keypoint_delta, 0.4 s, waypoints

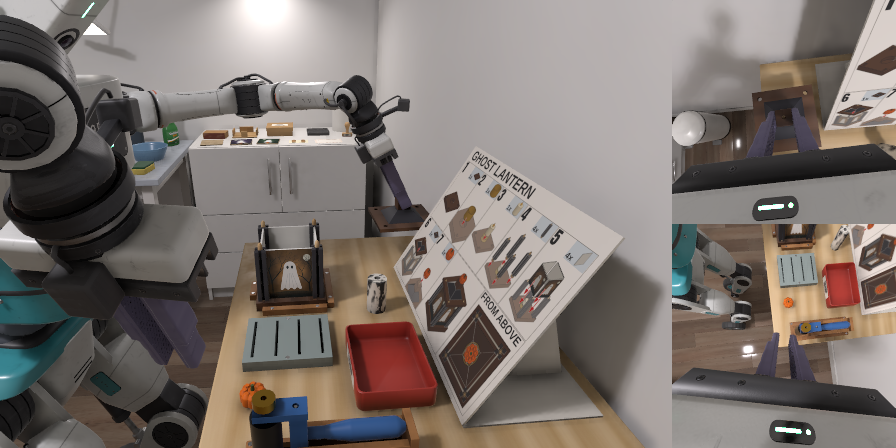R -146 265 327, 6 92 39, 99 0 -16, 18. L 149 346 938, 44 89 6, 13 0 -99, 29. Camera 469, 0 40 92, 100 0 0

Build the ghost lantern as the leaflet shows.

R500500500500500500500500500 L386422457494501526502501469
